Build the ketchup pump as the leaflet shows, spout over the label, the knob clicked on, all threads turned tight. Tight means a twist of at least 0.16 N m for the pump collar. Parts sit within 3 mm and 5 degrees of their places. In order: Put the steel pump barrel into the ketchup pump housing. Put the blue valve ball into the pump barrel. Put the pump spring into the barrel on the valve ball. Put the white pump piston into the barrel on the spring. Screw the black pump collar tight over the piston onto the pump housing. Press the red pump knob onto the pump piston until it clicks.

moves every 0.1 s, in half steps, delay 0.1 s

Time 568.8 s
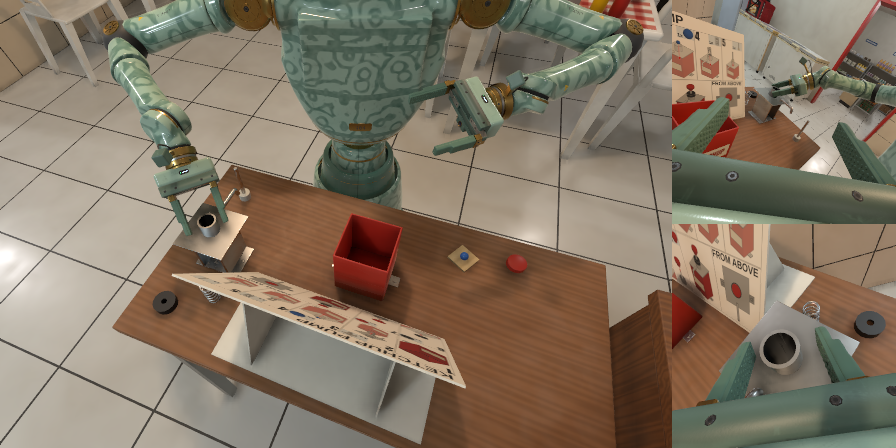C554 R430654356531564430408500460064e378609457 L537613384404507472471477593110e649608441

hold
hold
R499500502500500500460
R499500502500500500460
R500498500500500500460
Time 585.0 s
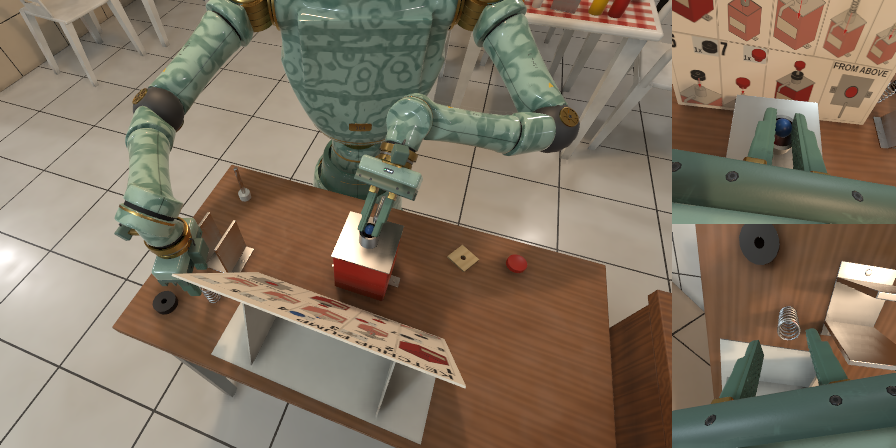C554 R428662332500600500498500600046e410615401 L511641344463561430412500547017e602621389

hold
hold
L501498503
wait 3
L500498500500500500513
hold
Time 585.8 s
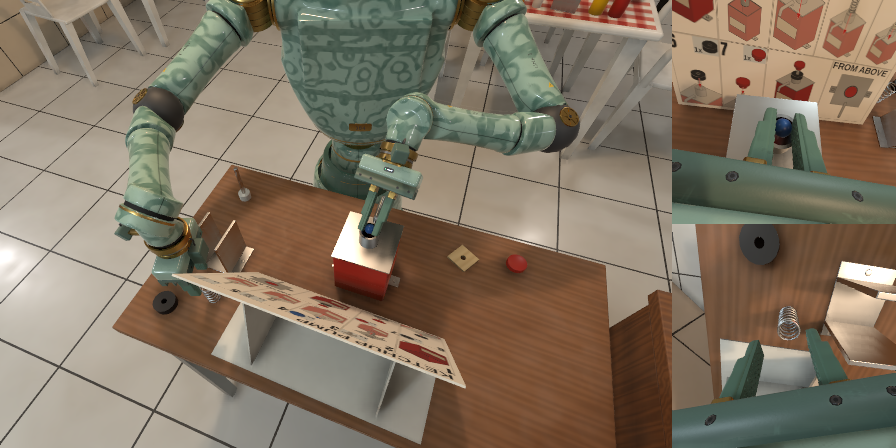C554 R428662332500600500498500600046e410615401 L511641344463561430412500547017e602621389

hold
hold
R501504503 L502494505
R501514503 L505484510
R502530505 L520474510500498500500
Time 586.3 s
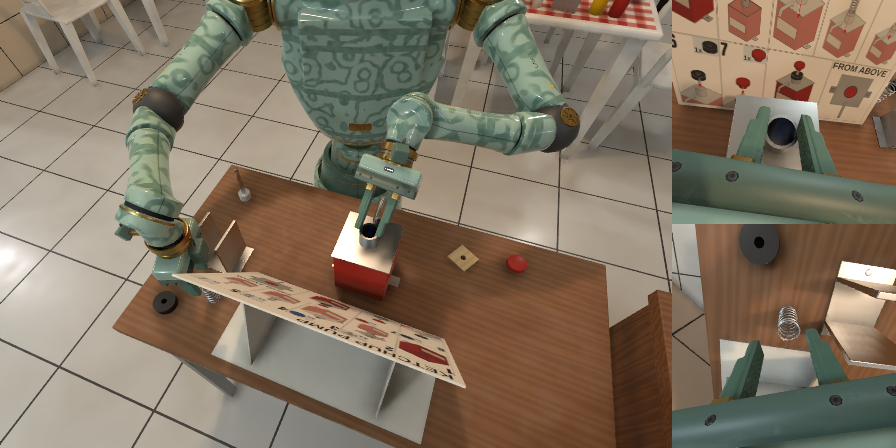C554 R428663332500600500498500600046e410615402 L511640344463561430412500547030e603620389

R504542506 L548468503500492500500
R504544506 L574484496497486501500
R503540503 L590514487497482501500
R501532503 L597540481497478501503
R500520500 L596550479496478500500
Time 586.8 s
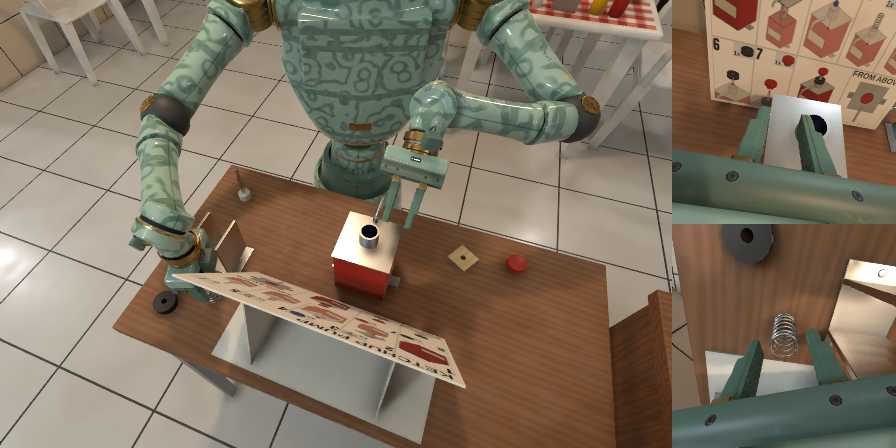C554 R429674333500600501498499600046e411620403 L526637344469560426408500538030e614618394

R499510502500500500475 L591552481496480500500
L586552483497480501500
L573544487498484499500
R500500500 L550530491498488499500
L527518495
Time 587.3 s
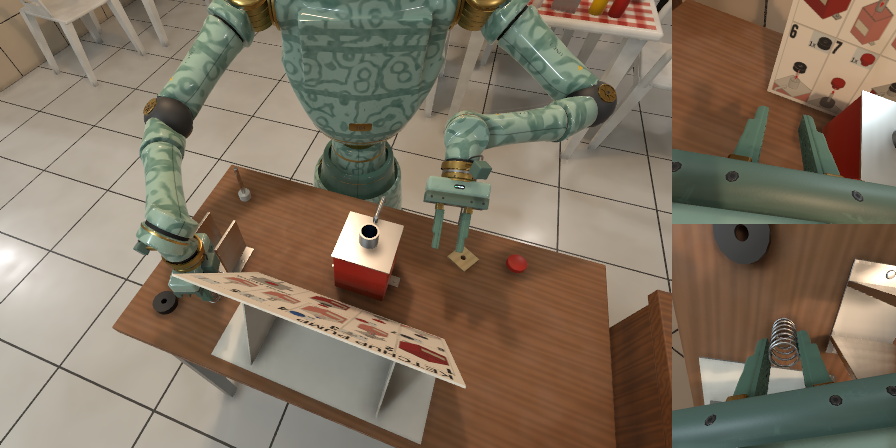C554 R429676333500600501498499600028e412621403 L550650339482558420402499521033e628620407

hold
R500500500500500500490 L502500501
hold
hold
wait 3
R501486503
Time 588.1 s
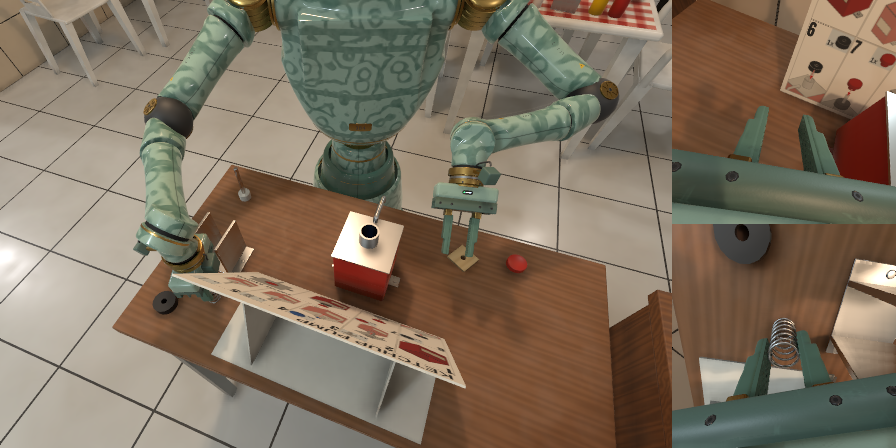C554 R429677333500600501498499600028e412621403 L553653338485558420402500518033e629620409

R501470503
R499444502500496500500
R499422502500492500500
R500404500500482500500
R504398501499472502500
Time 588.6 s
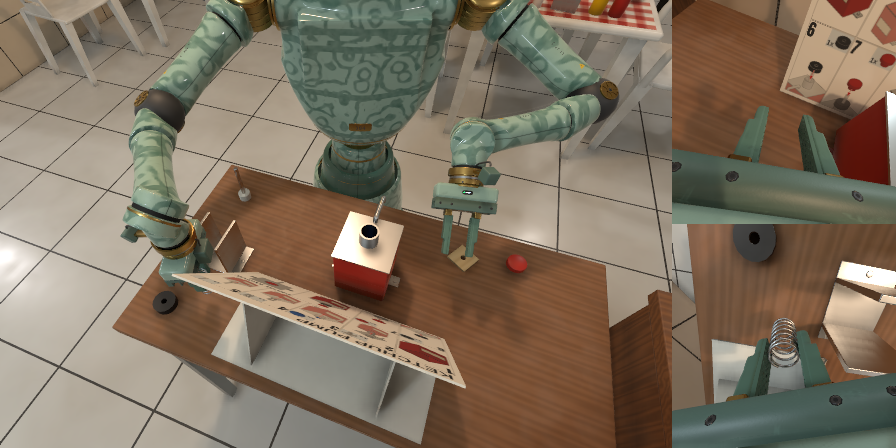C554 R429663333500600500494500600028e409617403 L553653338485557420402500518033e629620409

R521404506499466502500
R543414512502464501500
R563428515502464501500
R580440515500462500500
R592448518500462500500
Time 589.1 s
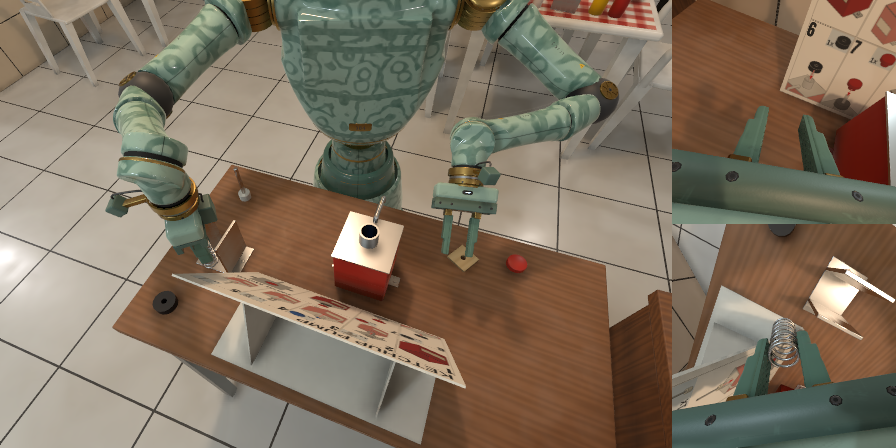C554 R440640335499600500462500593028e409605399 L553653338485558420402500518033e629620409

R597454520502464501500e539476472
R601458521502464501500e541470471
R601460521501464498500e540460473
R599462521501464498500e547464473
R601466521500464500500
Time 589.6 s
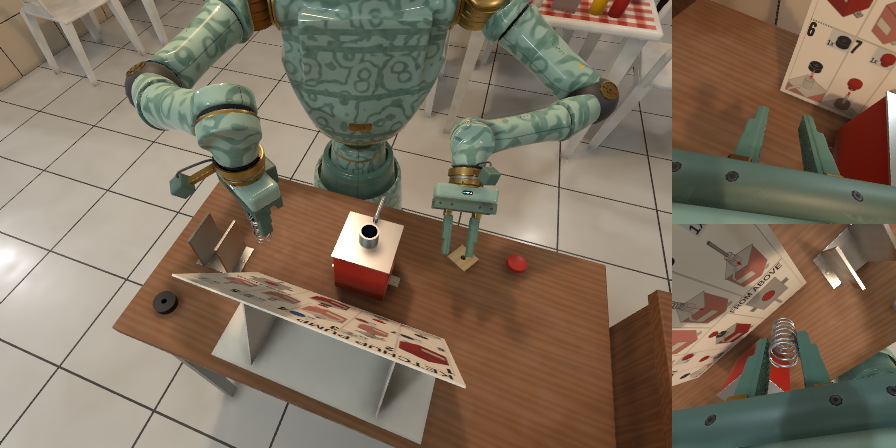C554 R467628340499600500433499574028e419596391 L553653338485557420402500518033e629620409

R603478522500464500500e559474475
R602490520500464500500e564480477
R602502520500462500500e569500481
R601512521501462498500e575516484
R594524519501466498500e573528489
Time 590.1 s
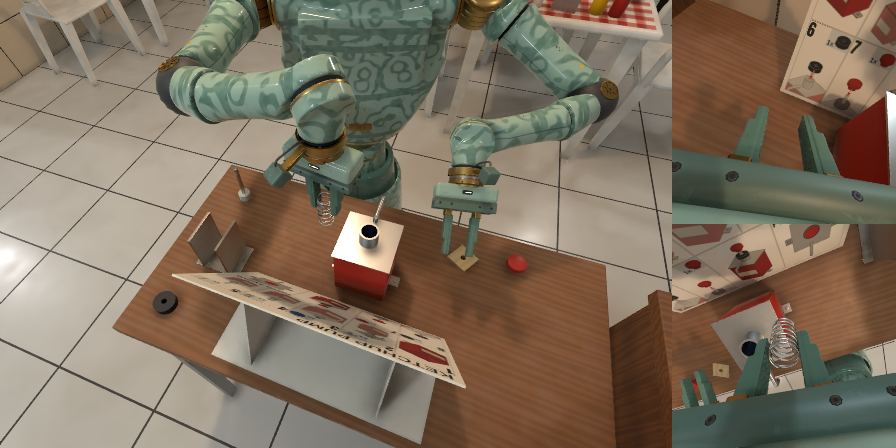C554 R495625345498600500411498546028e436590384 L553653338485558420402500518033e629620409

R583530517498470499500
R565526514498476499500
R542518507498484499500
R519508505
hold
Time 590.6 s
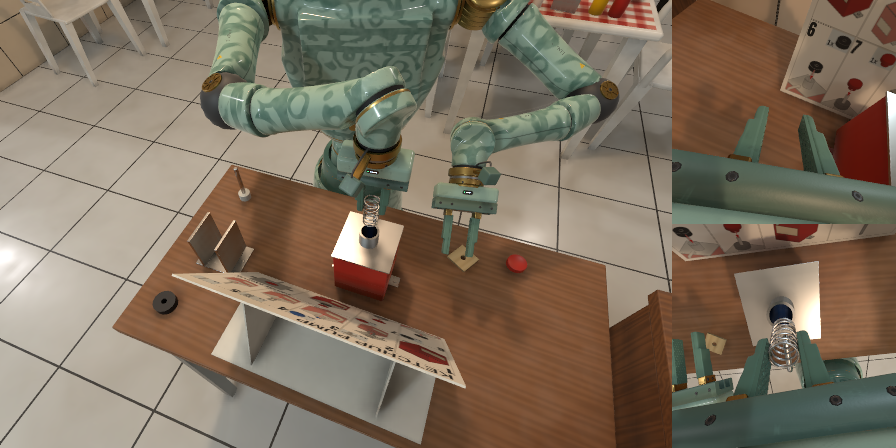C554 R512631349498600500403499525028e452597383 L553653338485558420402500518033e629620409

hold
R500500500
R500500500
hold
hold
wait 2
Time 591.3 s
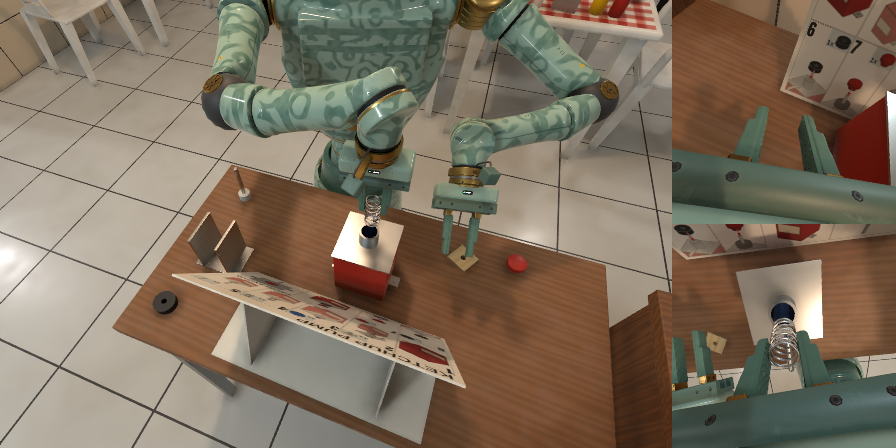C554 R513631349499600499403499525028e453597383 L553653338485558420402500518033e629620409

hold
R495504496488500504500
R494508493474500507500
R494510493469500508500
R494510493472502506500
R495512496483502504500
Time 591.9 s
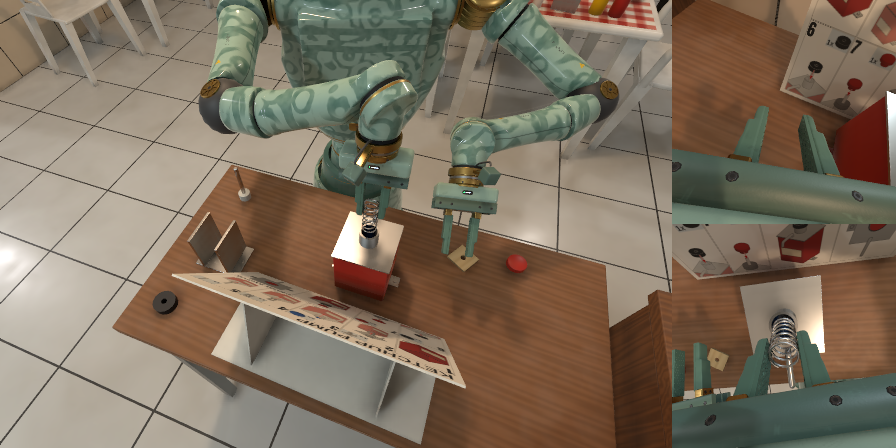C554 R511633347494598482403499525028e451599383 L553653338485558420402500519033e629620409

R500514500
R502510505
R502506507
R500506506507500498500
R499508502517500496500
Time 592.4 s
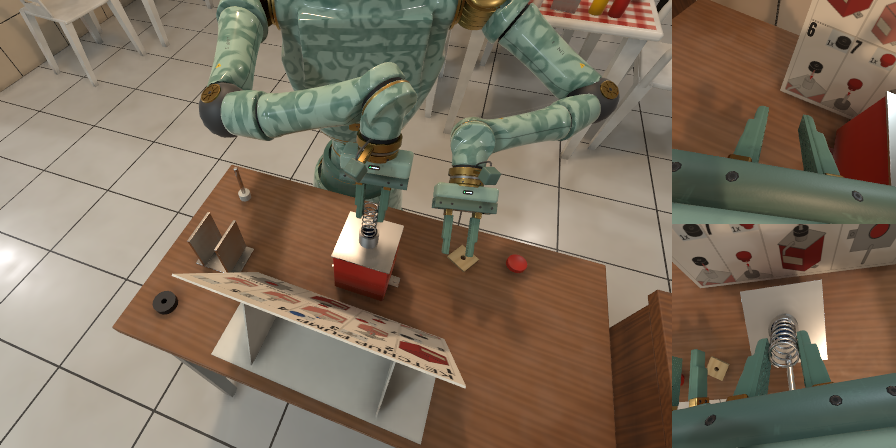C554 R512636347493597477403499525028e450602384 L553653338485557420402500518033e629620409

R498512495528500494500e513510501
R495520490533500493500
R495532490526500495500
R494534493514500497500
R495530496507500498500
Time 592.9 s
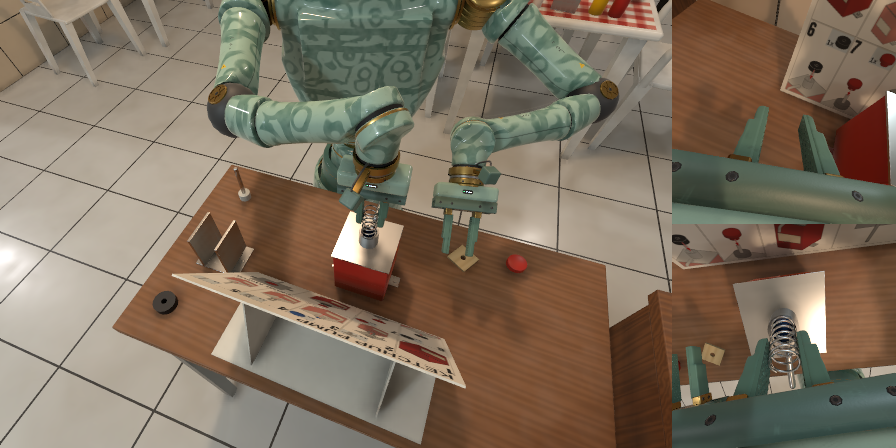C554 R511637346498600498403498525028e453602384 L553652338485557420402500518033e629620409

R495524496
hold
hold
R495510496
R495498496
R497488501
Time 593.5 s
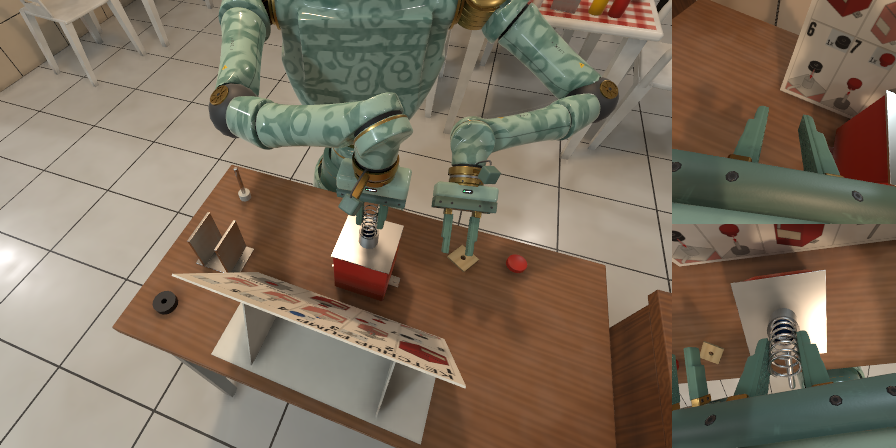C554 R511638346498600500403498525027e454603384 L553653338485557420402500518033e629621409

R501484509
R501486509
hold
hold
R499500502
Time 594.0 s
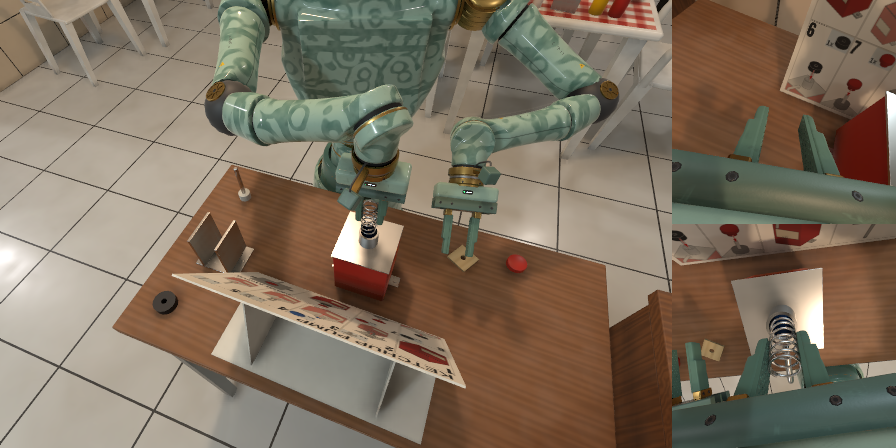C554 R511636347498600500403498525027e453601383 L553653338485557420402500518033e629620409

R501500503
R503502503
R505506504
R503508503
R501508503
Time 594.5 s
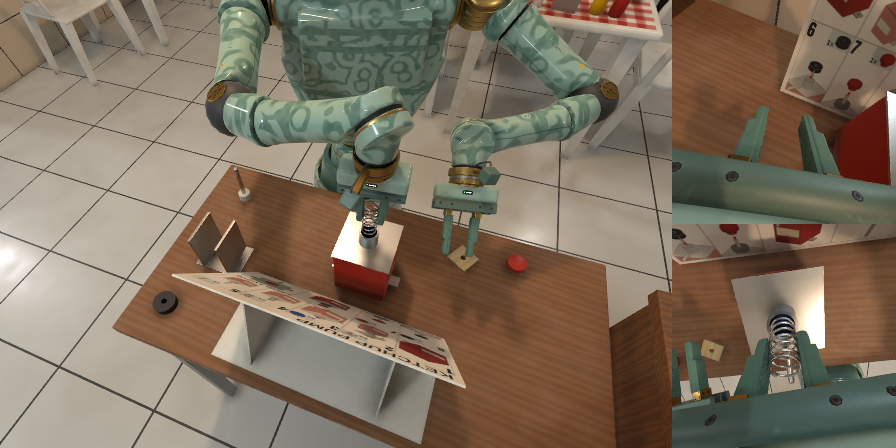C554 R512637347498600500403498525027e453601383 L553653338485558420402500518033e629620409

hold
R499504502
R499504502503500499500
R499506502508500497500
R498510499512500496500
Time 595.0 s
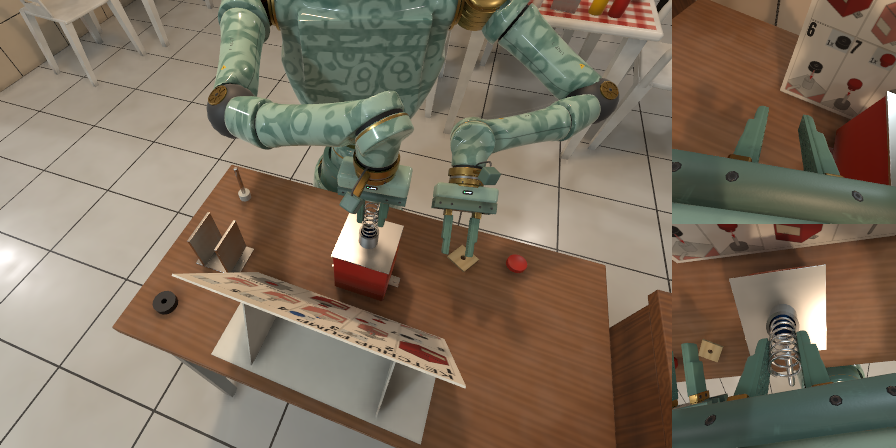C554 R512639347498600501403498525027e453602384 L553653338485558420402500518033e629620409

R499512497515500495500
R499512497514500497500
R499512497510500497500
R499510497505500498500
R500506500
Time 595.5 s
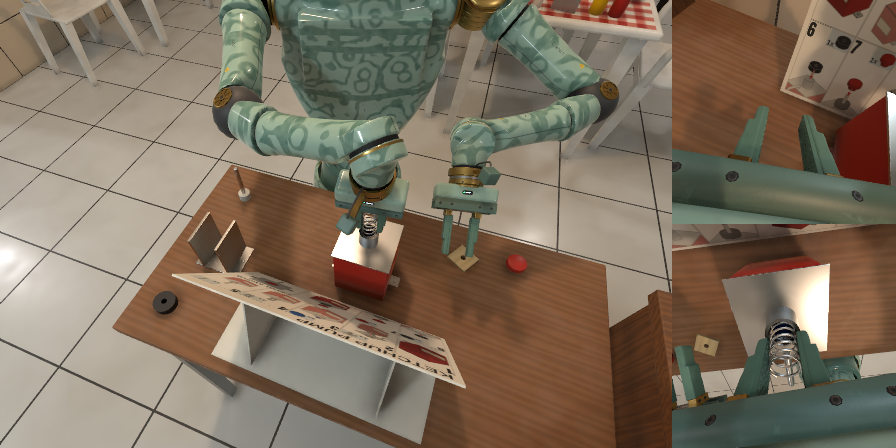C554 R512642347502599513403499525027e456604384 L553653338485558420402500518033e629620409

hold
hold
hold
R499500502500500500514
hold
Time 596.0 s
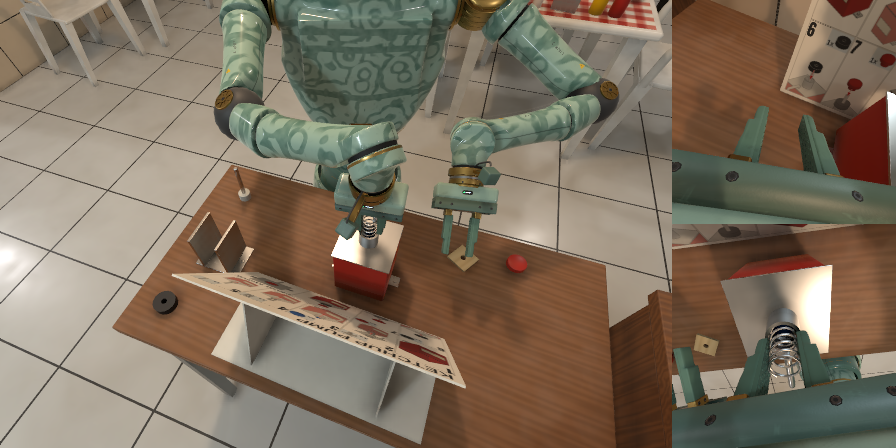C554 R512643346503599514403499525028e456604384 L553653338485558420402500518033e629620409

hold
hold
R499492497 L492496503500502500500
R497482490 L479488511500506500500
R481476488500500500503 L457478524500512500500
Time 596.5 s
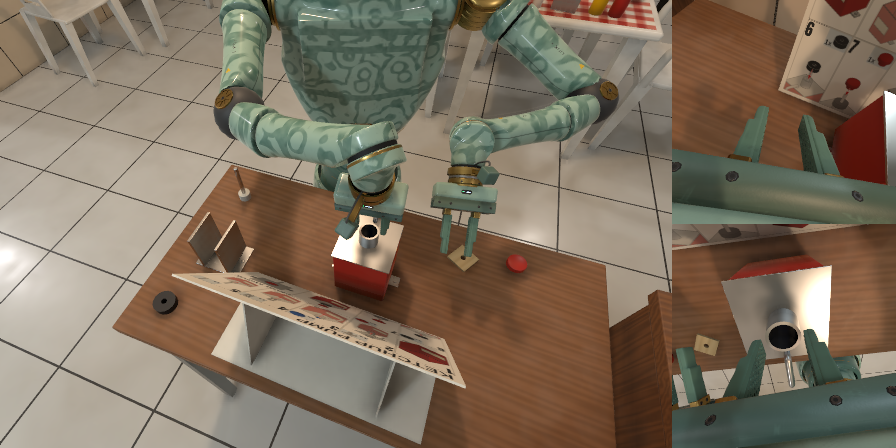C554 R511642346503599514403499525041e456604384 L552652338484558420402500520033e629621408

R451474488497498501500 L433466536500520500500
R421482487497496501504 L415460544500528500500
R402494493497494501500 L406462550500530500500
R393500495496494500504 L400468554500530500500
R390502497496494500500 L398474555500532500500
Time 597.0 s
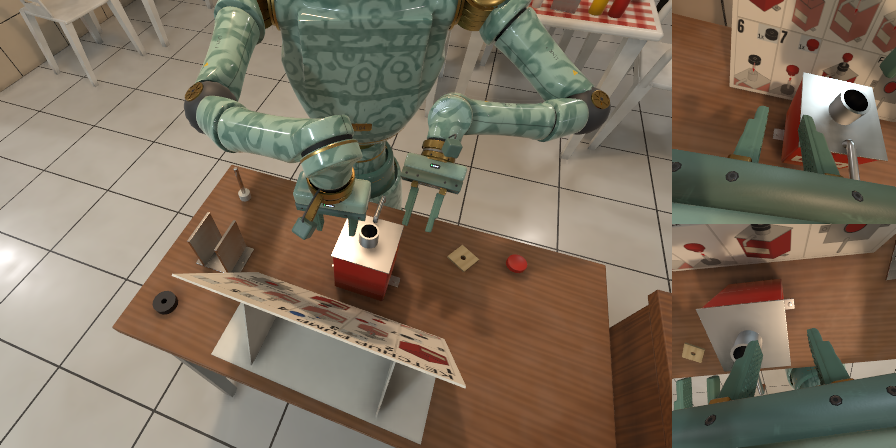C554 R493638343502599512402499522052e444601384 L531643349466558425409500541033e622621402

R389502498497494501505 L397484557500532500500
R389502498497494501500 L399492558500532500500
R390502497496494500504e424498531 L397500557500532500500
R390502497496494500500 L397506557500532500500
R393504495497494501503 L399510558499530502500
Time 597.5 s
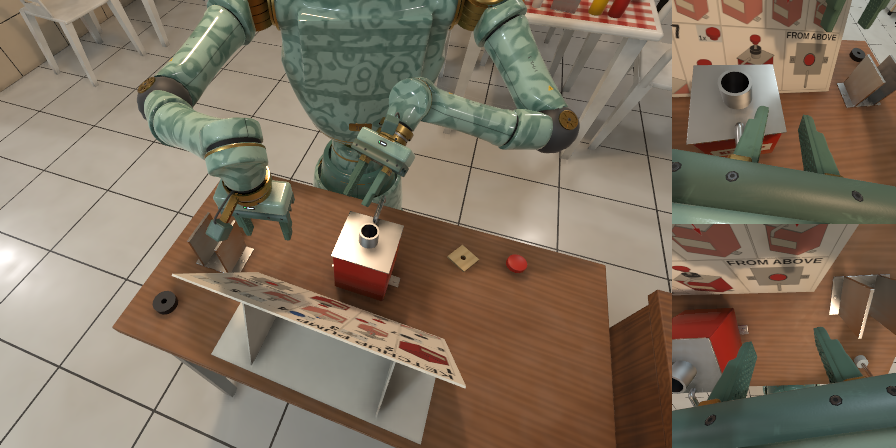C554 R463638342501600508401500516061e421603391 L503641365446558438425500566033e605624392

R391510493497494503500 L401512558501530503500
R391518488495494502503 L400512560502532501500
R396530486496494500500 L401510558500530500500
R402540482496496500500 L401510558499530502500
R406552477495496502500e497546518 L400512560501532503500
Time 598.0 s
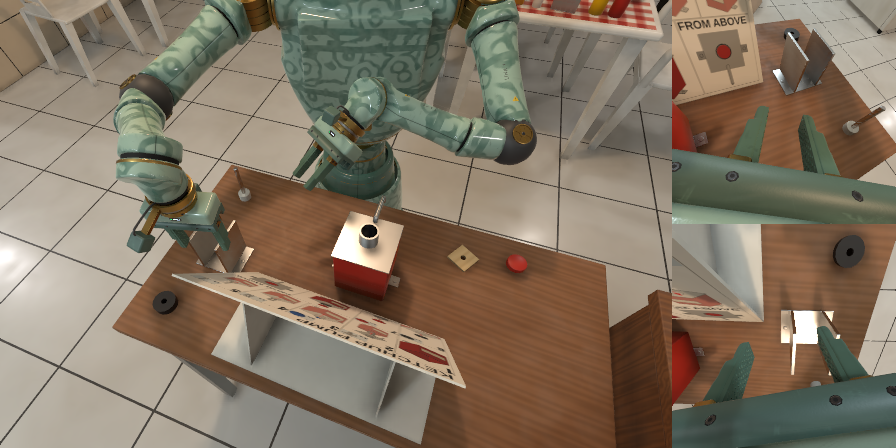C554 R434644339501600505401501510067e407607401 L476644381431558456446500584033e585627387

R414560474495494502500 L403512559502530501500
R421570472495494502500 L401512558500530500500
R428572470495494502503 L403510557500530500500
R432572472495494502500 L408510555501530503500
R445558475495496502500 L426508547501524503500
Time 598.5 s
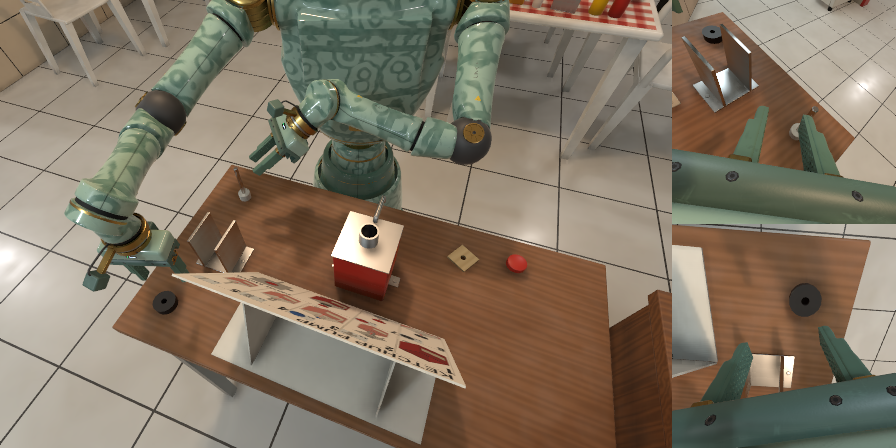C554 R411662332501600502400501505070e409617403 L448648397422558477472500596033e562626387

R462540481 L449506532500516500500e457496511
R481522488497498503500 L471502519500510500500
R493508495 L491500507
hold
R503498499 L501498498
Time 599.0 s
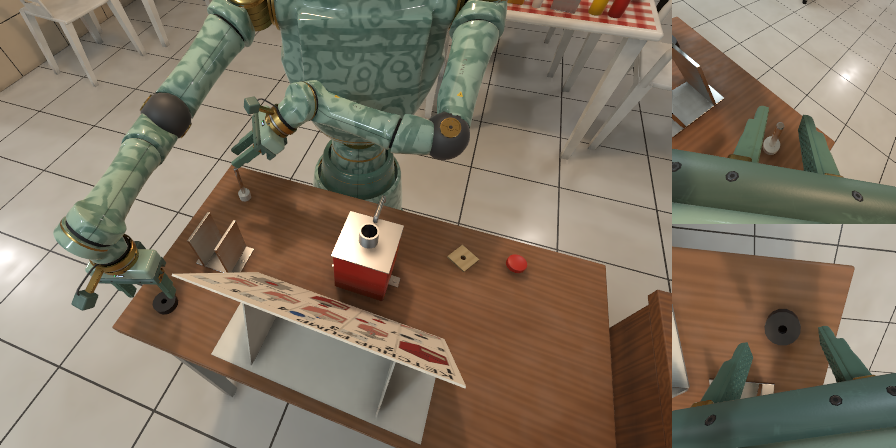C554 R403670329499600500400499503070e412618401 L439649403419558486483500599033e552624389

L500498500
L497504501
L493516502
L489528500
L485540499
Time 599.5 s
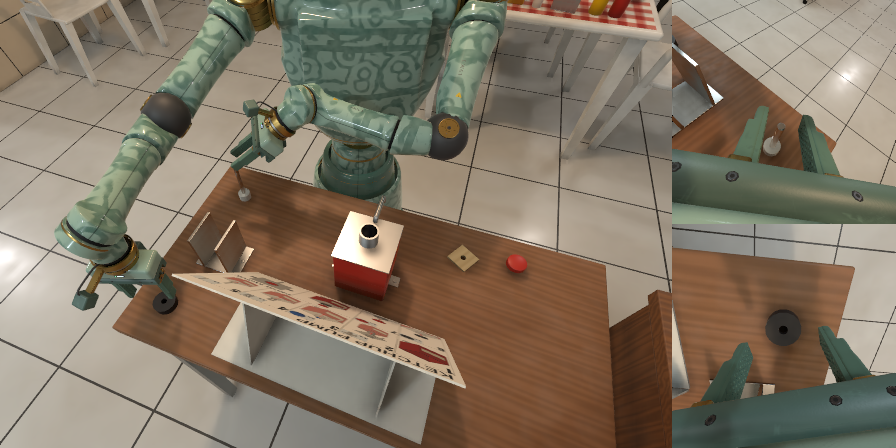C554 R404670329499600500400499503070e413618401 L437651403419557486483500599033e551625389

L485544499
L491540501
L496530500
L498520499
L499512502
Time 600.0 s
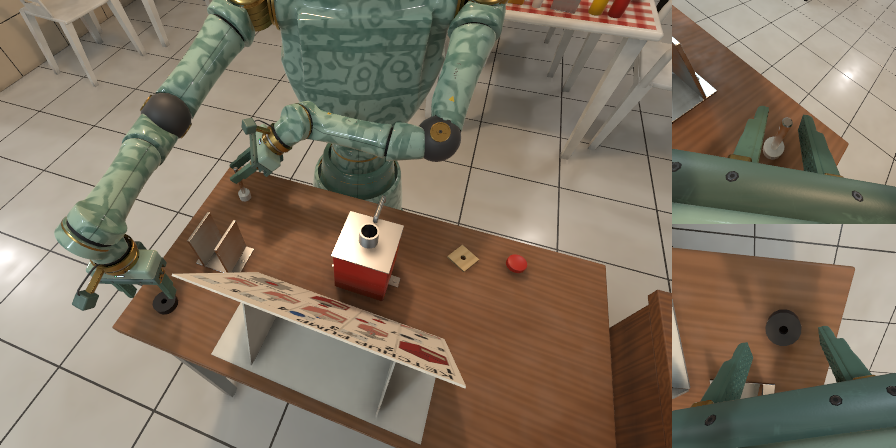C554 R404670329499600500400499503070e413618401 L435662402419558486483500599033e550629393

hold
hold
L500498500500500500467
hold
hold
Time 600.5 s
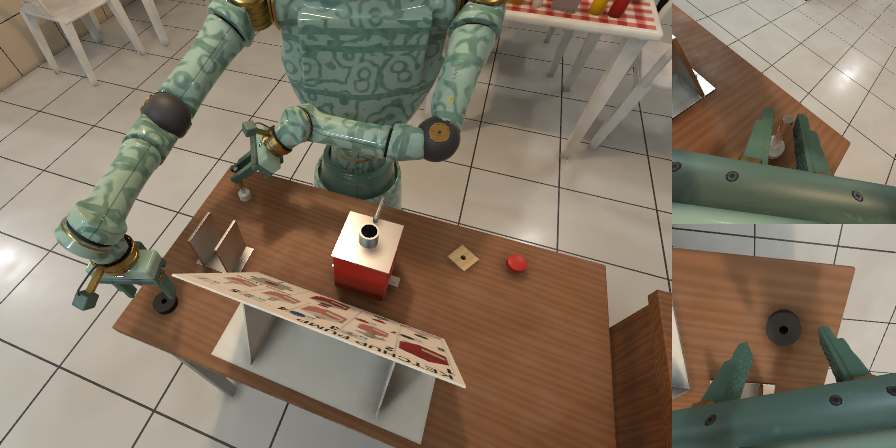C554 R404670329499600500400499503070e413618401 L434663403419558487483500599010e549630393

hold
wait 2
L502486501
L503470499
L510448495500498500500
L521430489500494500500e514476480
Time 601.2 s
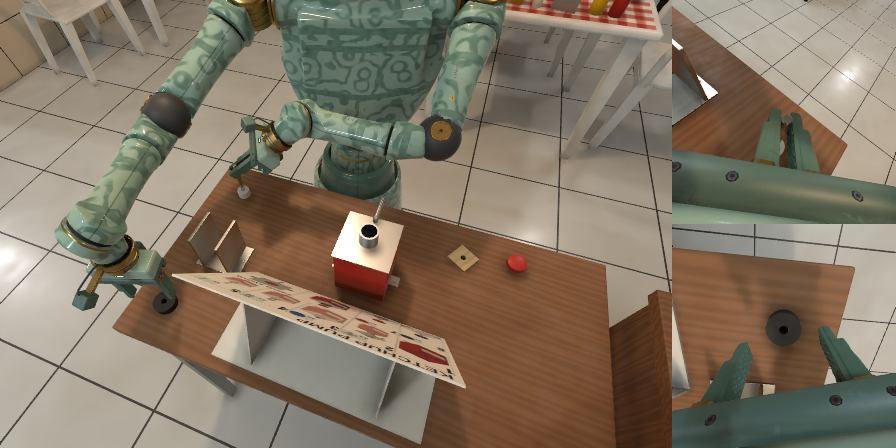C554 R404670329499600500400499503070e413618401 L435658402419558486483500599009e549628392

L540424473500488500500e528478477
L559428456500484500500
L572438446500482500500
L578446442500480500500
L580452441500480500500
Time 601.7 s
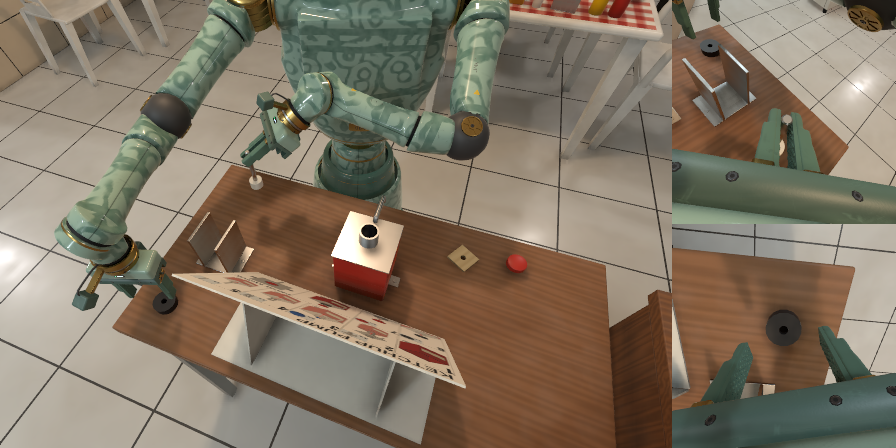C554 R404670329499600500400499503070e412618401 L449640391422558476470500595009e559621385

L582454441500480500500e570480486
L586458438500478500500
L586460438500478500500
L586462438500478500500
L586462438498480499500
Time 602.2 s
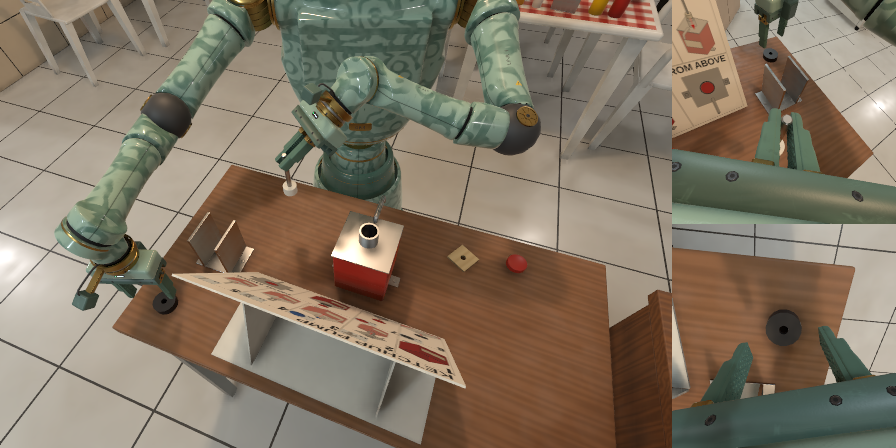C554 R404670329499600500400499503070e413618401 L472628375428557461452499588009e579614381

L587464439498480499500
L590466438500478500500
L591468436500478500500e572480514
L588472437500480500500
L585480440500480500500
